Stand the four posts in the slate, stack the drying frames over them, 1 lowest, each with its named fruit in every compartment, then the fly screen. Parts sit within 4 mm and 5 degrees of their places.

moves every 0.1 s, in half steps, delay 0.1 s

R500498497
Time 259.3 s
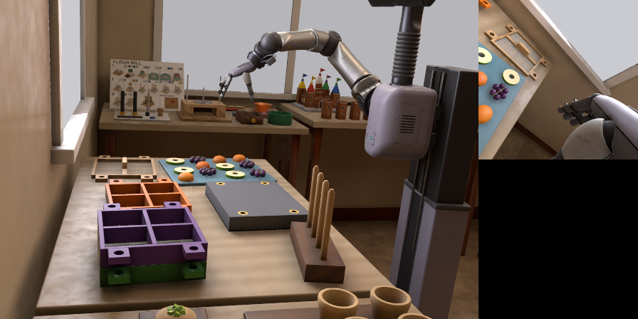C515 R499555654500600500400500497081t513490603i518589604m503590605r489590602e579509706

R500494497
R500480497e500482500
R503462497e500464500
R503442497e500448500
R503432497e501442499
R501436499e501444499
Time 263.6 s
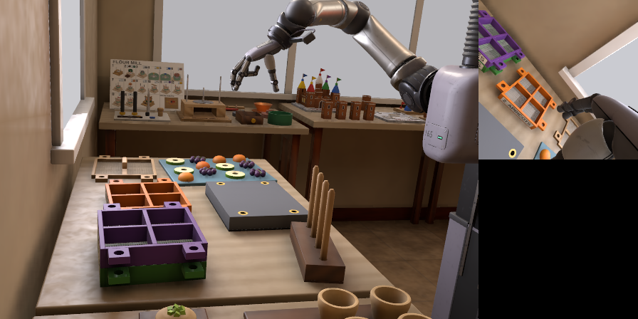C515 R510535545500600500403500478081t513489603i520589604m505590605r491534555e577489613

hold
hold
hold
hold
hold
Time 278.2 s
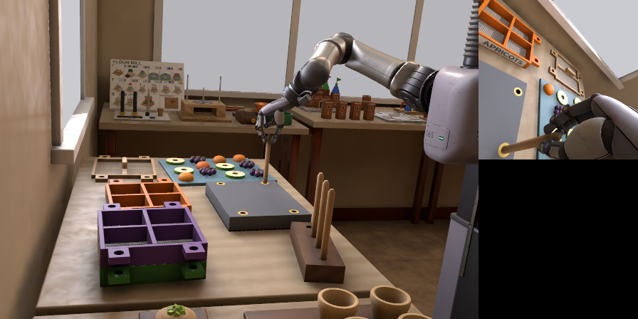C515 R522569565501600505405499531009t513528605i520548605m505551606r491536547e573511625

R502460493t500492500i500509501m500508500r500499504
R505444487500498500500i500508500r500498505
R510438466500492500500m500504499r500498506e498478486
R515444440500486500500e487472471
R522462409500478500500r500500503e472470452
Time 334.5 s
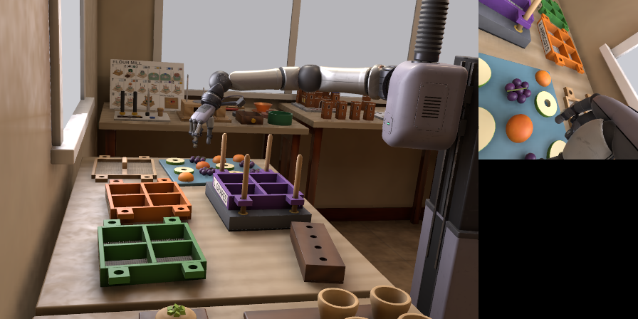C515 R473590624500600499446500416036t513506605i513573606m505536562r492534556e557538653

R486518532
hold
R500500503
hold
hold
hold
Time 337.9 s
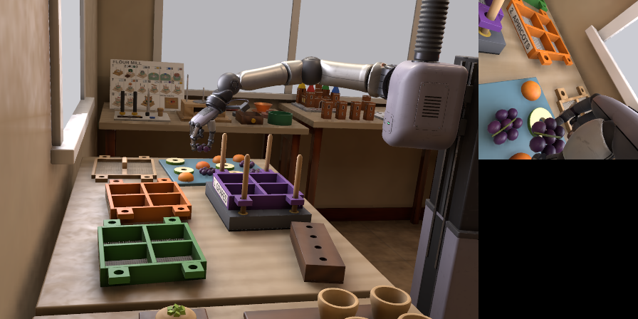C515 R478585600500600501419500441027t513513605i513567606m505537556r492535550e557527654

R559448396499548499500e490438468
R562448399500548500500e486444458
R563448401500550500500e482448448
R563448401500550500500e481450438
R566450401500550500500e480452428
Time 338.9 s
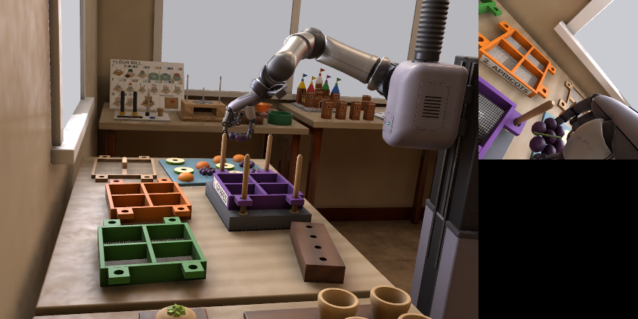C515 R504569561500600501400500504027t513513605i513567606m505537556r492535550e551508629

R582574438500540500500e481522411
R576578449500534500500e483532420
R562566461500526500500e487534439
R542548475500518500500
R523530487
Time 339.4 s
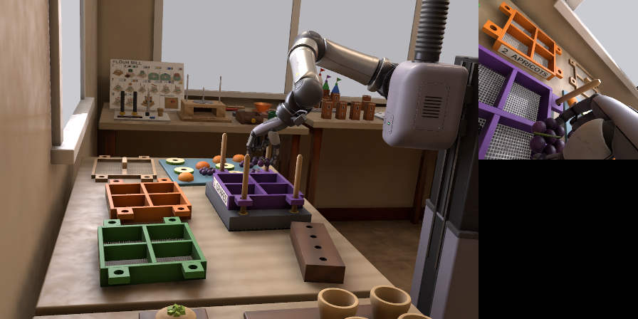C515 R519583550500600501404500528027t513513605i513567606m505537556r492535550e548513614

hold
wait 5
R500500500
hold
hold
R500506500
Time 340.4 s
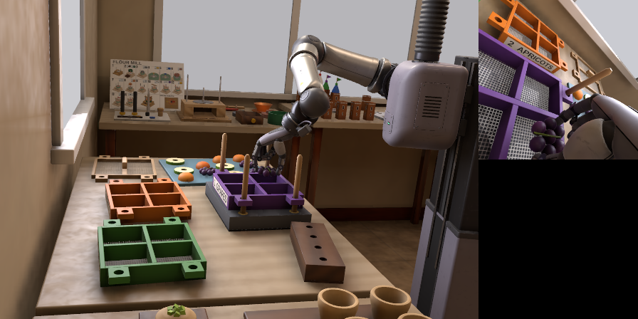C515 R521586549501600501405500531027t513513605i513567606m505537556r492535550e547514612

R503512500499500501500
R503524500
R504534499
R503540500
R503538500
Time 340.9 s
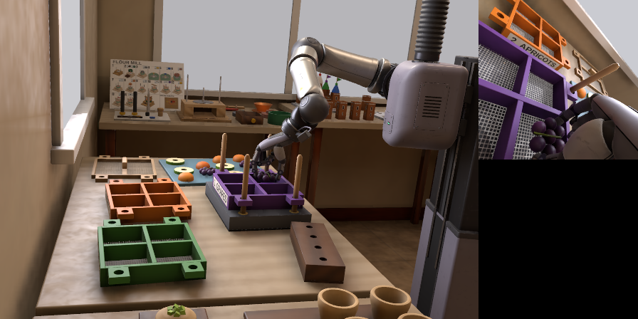C515 R521591549500600500405500531027t513513605i513567606m505537556r492535550e547517612

R503530500
R503520500t500504500i500496500
R501510499t500501500i500499500
Rt500499500i500501500
Rt500498500i500502500
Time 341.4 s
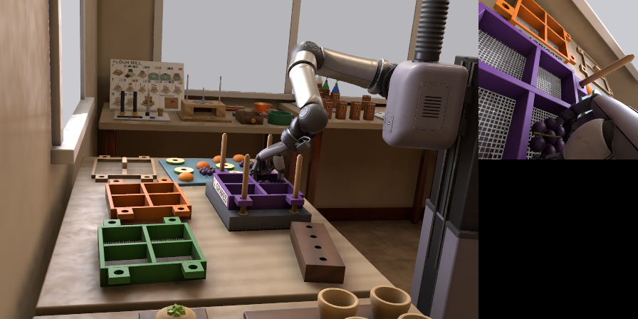C515 R521595549500600500405500531029t513511605i513568606m505537556r492535550e546519611

Rt500498500i500502500
Rt500498500
hold
Ri500502500
hold
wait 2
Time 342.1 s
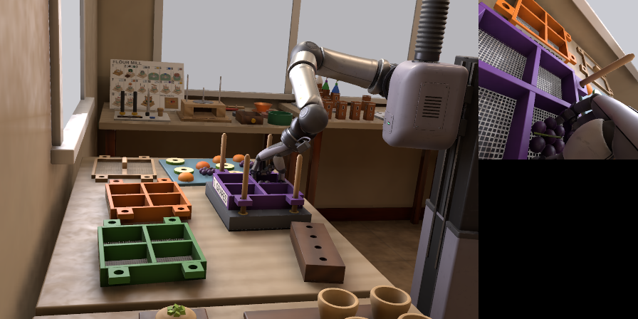C515 R521595549500600500405500531032t513509605i513571606m505537556r492535550e546519611

R500490500
R500480500e501494507
R500456500i501501500e502486514
R499434501t500497500i501504500m500500501r500500501
R494410508500502500500i500503500m500499503r500499503
R487394518i499501500m500499504r500499504
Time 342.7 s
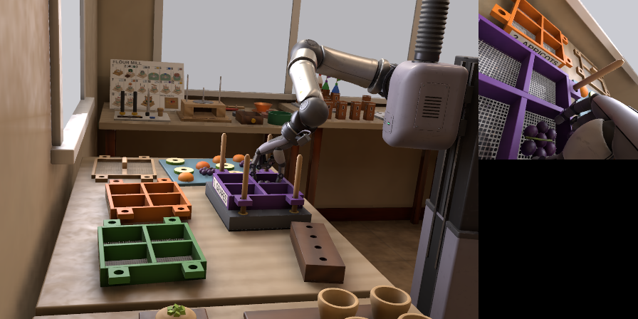C515 R521586550500600500405500531035t513508605i513573606m505537557r492535551e547515613

R475392534500504500500m500500504e518448546
R461404549500506500500m500500503r500500502e517458557
R446440566500508500500e513480561
R434476579500508500500r500500501e509496563
R426514590500510500500e505514561
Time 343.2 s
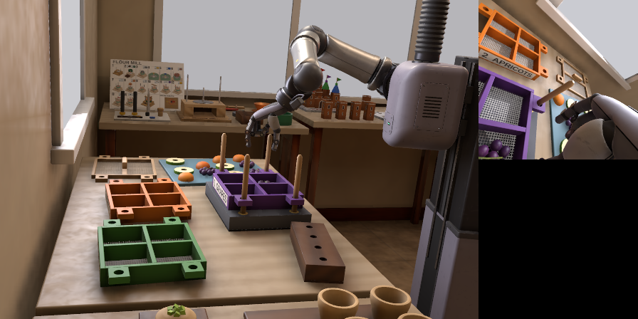C515 R512570560500600500406500535036t513506605i512573606m505536562r492534555e550507624

R421540594500510500500e502526558
R423554596500510500500e501536554
R424562595501510501500e500540547
R423564593501510501500e500542541
R423564593501510501500
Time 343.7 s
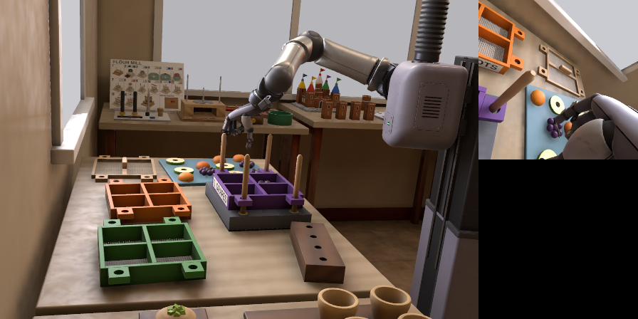C515 R498578577500600500409500541036t513506605i512573606m505536562r492534555e551514635

R426562590500510500500
R431556585500508500500
R445546567500506500500
R463532548501504501500
R479516525
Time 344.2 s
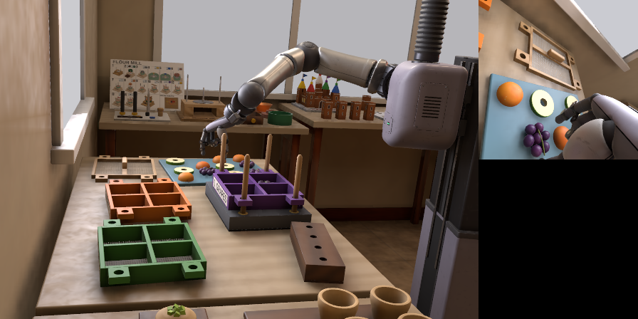C515 R484590595501600500411501546036t513506605i512573606m505536562r492534555e550521639

hold
hold
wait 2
R501498499
R501502499
R501508499
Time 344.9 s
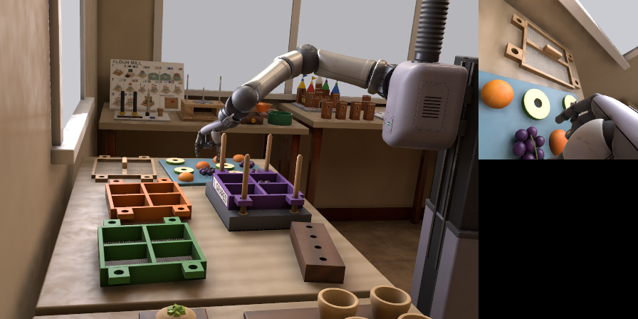C515 R481592597500600500412500547036t513506605i512573606m505536562r492534555e550521639

R501520499
R501534499500502500500e496526498
R501542499e496530498
R503544497e495528494
R501538499t500503500i500497500
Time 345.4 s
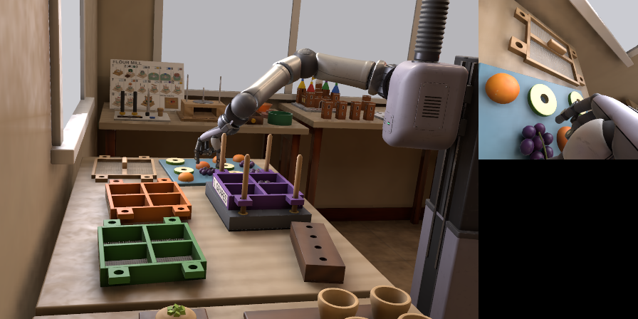C515 R481598597500600500412500547036t513506605i512573606m505536562r492534555e549525638

R503528497
R501514499t500503500i500497500
Rt500503500i500496500
Rt500503500i500496500
Rt500503500i500496500
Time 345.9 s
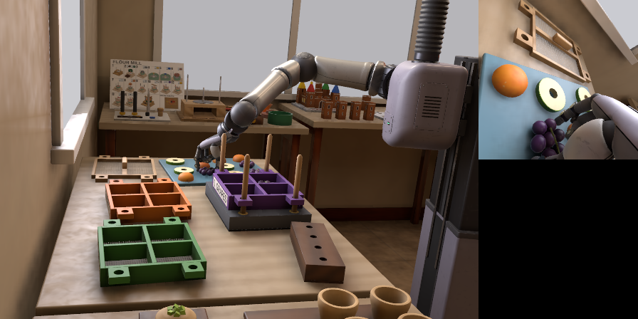C515 R482602597500600500412500547029t513510605i512568606m505536562r492534555e549527638

Rt500504500i500495500
Ri500495500
Ri500497499
Rt500504499i501495499m500500498r500500498
Rt500506499i501494499m500500497
R503492497r500500497
R506482495500498500500m500500497
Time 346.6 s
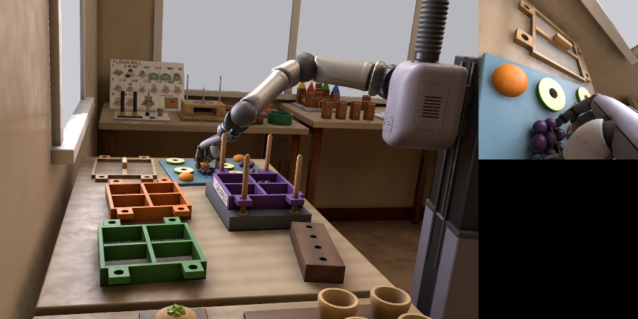C515 R482602597500600500412500547026t513512604i513565605m505536560r492534554e549527638

R519462485500492500500
R534444472500482500500r500501498
R551430453500470500500
R563422436500460500500e518452522
R568418424500454500500e516456518
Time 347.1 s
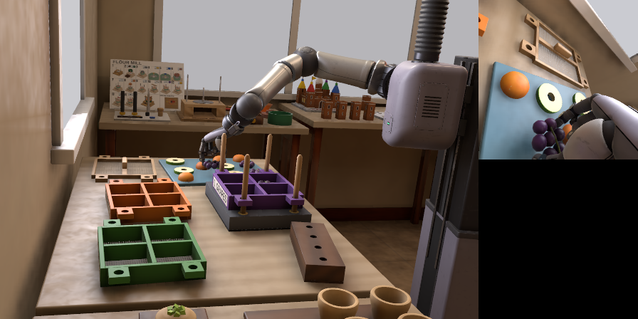C515 R488592591500600500406500535026t513512604i513565605m505536557r492535550e551520641

R564416416500452500500
R556414410500450500500
R550416407500450500500
R545416404500448500500
R541422403500450500500e501468475
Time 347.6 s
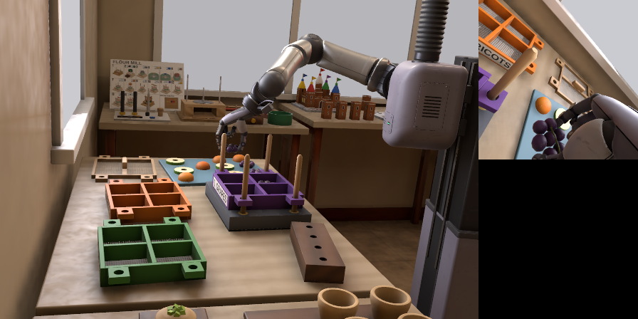C515 R499576575500600500400500504026t513512604i513564605m505536557r492535550e553511640

R535440402500450500500e496480469
R534464401500450500500e490492463
R529496402499448499500e483508458
R528522401499448499500e478522450
R524542399500450500500e475532444
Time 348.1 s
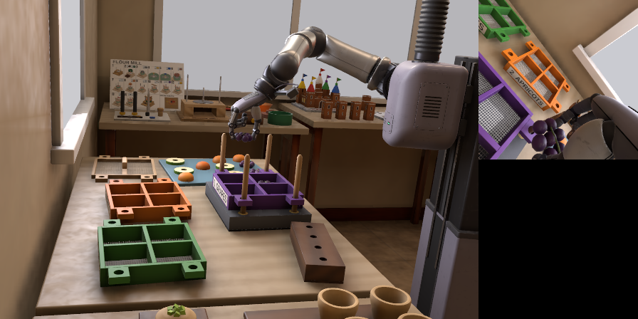C515 R506568555500600500405500468026t513512604i513564605m505536557r492535550e551509632

R518550396500450500500e474540437
R510552393499450501500e476546430
R502554392499450501500t501505500m500500499e479550424
R494552399499454501500e483554423
R490550409500460500500
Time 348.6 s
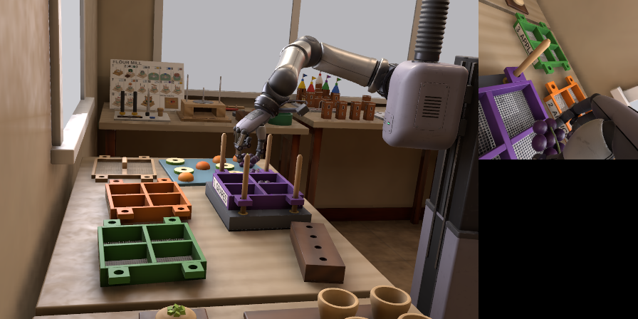C515 R508578534500600500422500437026t513512604i513564605m505536557r492535550e547518618

R489542434500470500500
R492532459499482501500
R497518481499490501500
hold
hold
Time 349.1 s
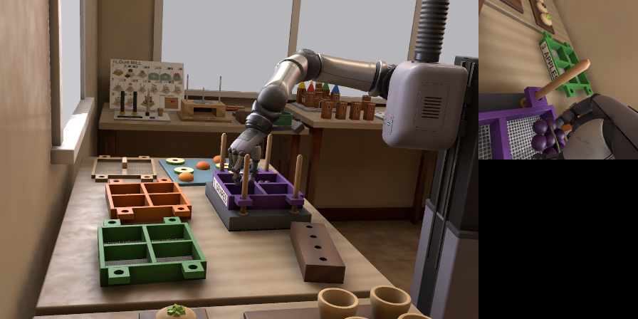C515 R506586523500600500434500425025t513513605i513564605m505536556r492535550e546525610

R501498499
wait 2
R500504500
R501512501
R501524501
R503534500
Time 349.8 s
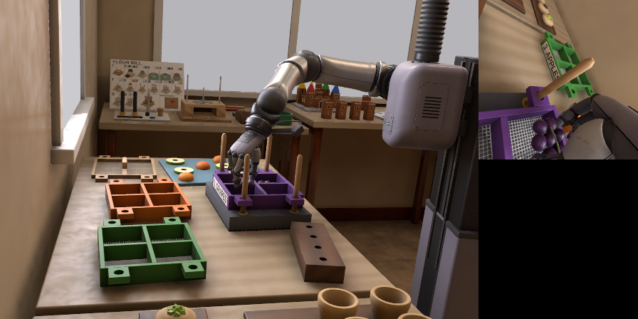C515 R506587523500600500434500424025t513513605i513564605m505536556r492535550e546525610

R503540500
R503538500
R503530500
R501518499t501504500i500496500
R501510499t500501500i500499500
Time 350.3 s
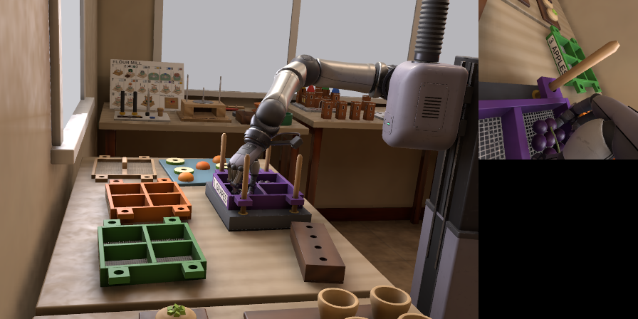C515 R506594523500600500434500424026t513512605i513565605m505536556r492535550e545528609

Rt500499500i500501500
Rt500498500i500502500
Rt500497500i500503500
Rt500497500i500503500
Rm500500501r500500501
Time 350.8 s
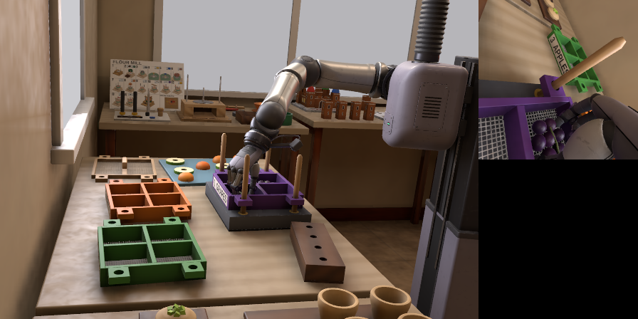C515 R506595523500600500434500424031t513509605i513568605m505536556r492535550e545529608

Ri500502500m500500503r500499503
Rm500500504r500499504
Rm500500504
Rt499500500m500500503r500500502
hold
Rr500500501
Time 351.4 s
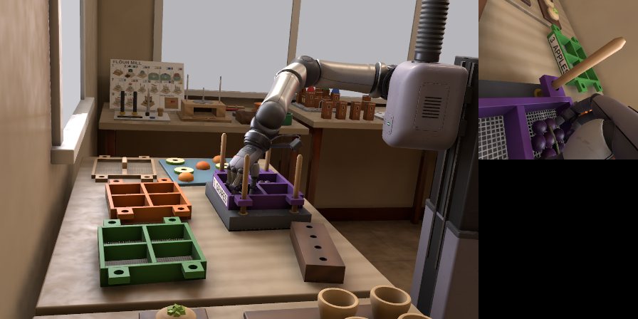C515 R506595523500600500434500424032t512508605i513570605m505536562r492534555e545529608

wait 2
R501490501e500500506
R501478501e500496508
R501454501e500484508
R503432503e502466514
R505410517e503452527
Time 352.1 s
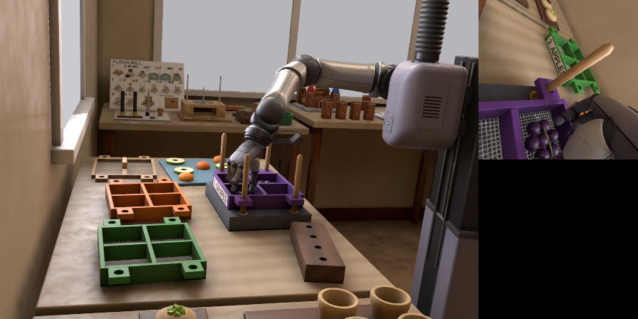C515 R506588524500600500434500424032t512508605i513570605m505536562r492534555e545527610

R507400537t500498500i500503500e505446547
R513402567e510444575
R516408591500498500500e516448597
R518414608e524454611
R519418615e532460615
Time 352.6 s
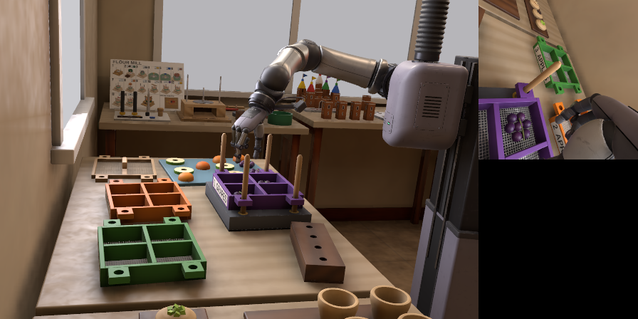C515 R508570537500600500435499424035t512507605i513572605m505536562r492534555e548516625

R519424618500498500500e538470612
R521436620501498499500e544480609
R522464618501496499500e548496608
R521498617e550512604
R521536614e550528598
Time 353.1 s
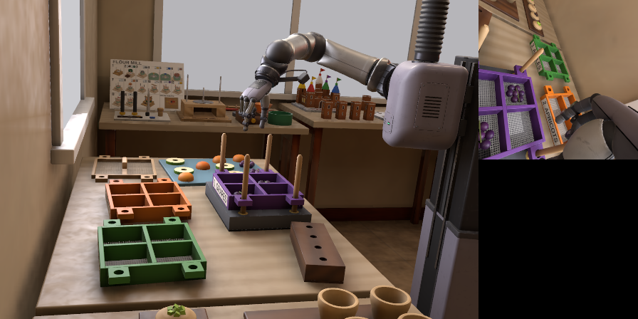C515 R512560561500600500436500423035t512507605i513572605m505536562r492534555e557512648

R518564611500498500500e551538591
R518582611e556548587
R520588610500498500500e560554583
R520590610501498499500
R520590607
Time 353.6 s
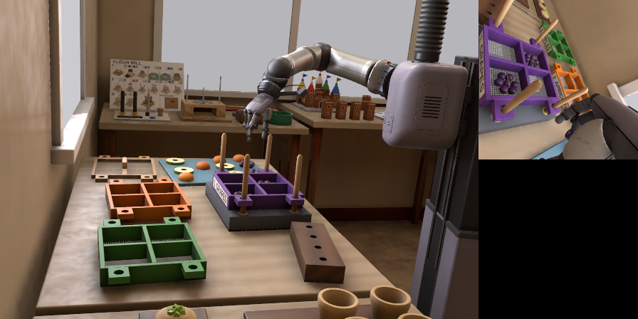C515 R515575584500600499437499422035t512507605i513572605m505536562r492534555e568522666

R517586598501498499500
R515580587
R512562563500498500500
R507544540
R503524519
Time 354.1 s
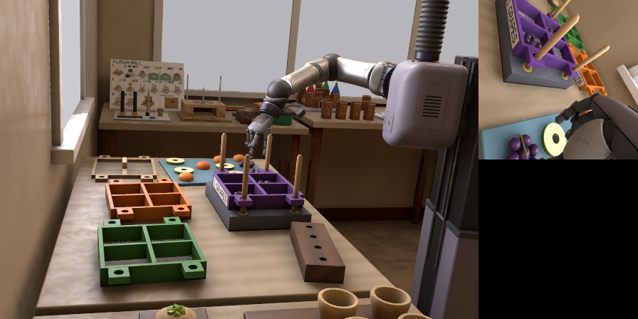C515 R518591602500600499438499421035t512507605i513572605m505536562r492534555e578528675

hold
hold
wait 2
R500506497
R500514497
R500528497
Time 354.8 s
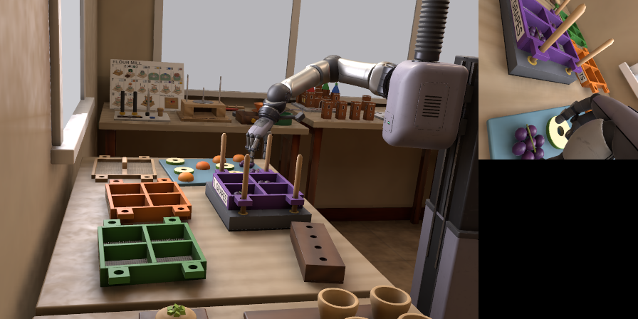C515 R518592602500600499438500421035t512507605i513572605m505536562r492534555e579529675

R500538497
R500544497
R500544497501502501500t500503500i500496500e490520495
R501534499t500504500i500495500e494516497
R503522497e497512497
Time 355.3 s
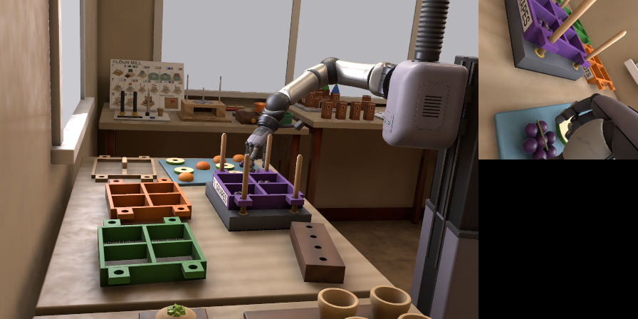C515 R518600602500600500438500422033t512508605i513571605m505536562r492534555e577532674

R501510499500500500500t500503500i500495500e499506499
Rt500503500i500495500e500504500
Rt500503500i500495500
Rt500500499i500499500
Rt500504499i500495499m500500499r500500499
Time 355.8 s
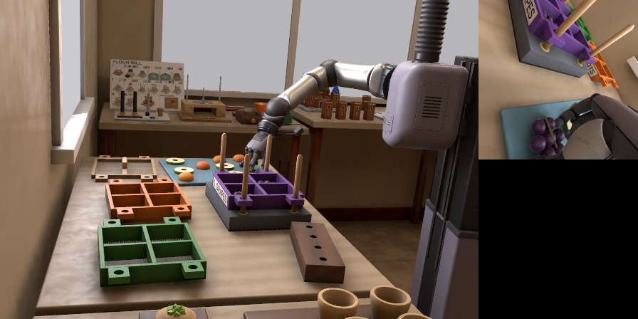C515 R518602602500600500438500422028t512511605i513565606m505536562r492534555e577533674

Rm500500498r500500497
Rt501506500i501495500m500500497
hold
R500494497i501495500m500500497r500500498
R500488497t500505500
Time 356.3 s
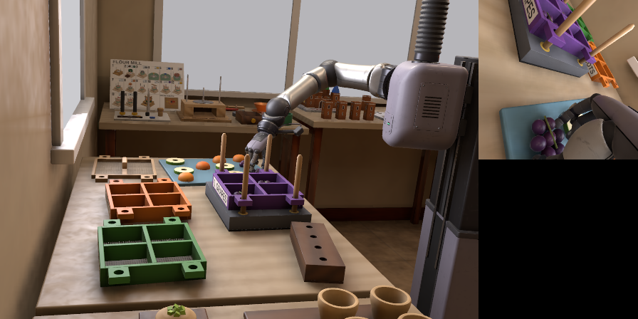C515 R518602602500600500438500422026t513512604i513564606m505536559r492534552e577533674

R505474493
R513456485r500501499
R525438468
R539424448
R548416428500502500500
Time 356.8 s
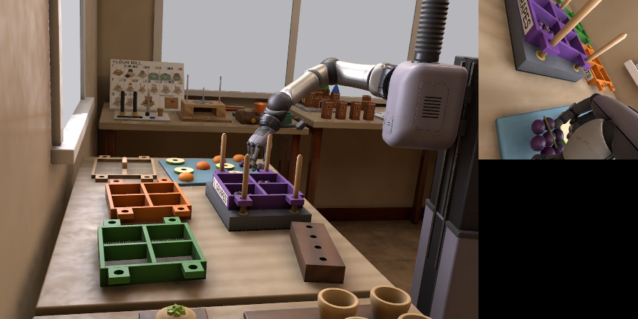C515 R520595599500600500438500422026t513512605i513564606m505536557r492535551e577529674

R550410413e474466478
R546406403e460462466
R538404397500502500500e449456454
R531410392e440448438
R526422386500502500500e435448427
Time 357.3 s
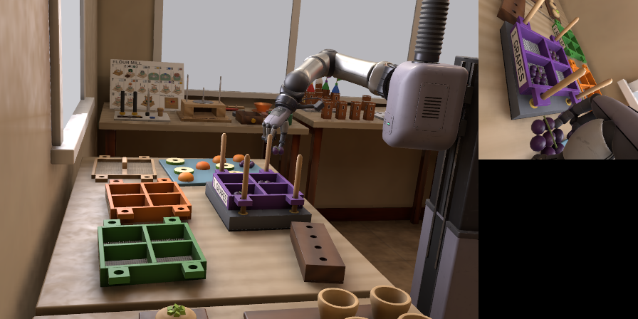C515 R529576581500600500437500423026t513512605i513564606m505536557r492535550e570521667

R519450379e427458409
R515482372500502500500e424474396
R510514369500502500500e424490385
R504538366500502500500e427506374
R494550367500502500500e436520369
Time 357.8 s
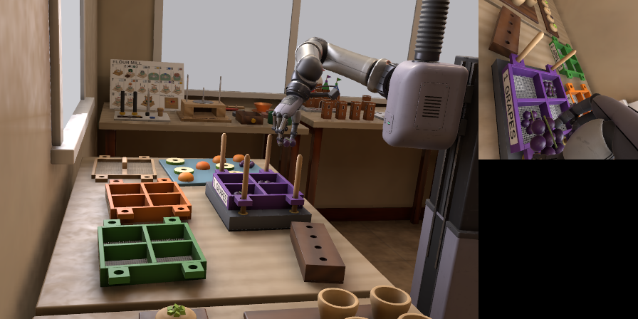C515 R532571554500600500436500423026t513512605i513564606m505536557r492535550e554515646

R481556368e446530368
R472556381499502501500e460536379
R467554400499502501500e472540398
R473548430
R482538457
